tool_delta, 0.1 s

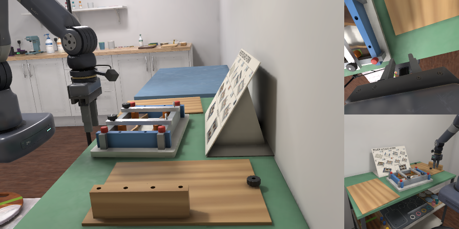R -237 252 808, -1 100 1, -8 1 -100, 39. Base. Camera 379, -2 28 96, 100 7 0

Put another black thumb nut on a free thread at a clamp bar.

R500500500 B501448491
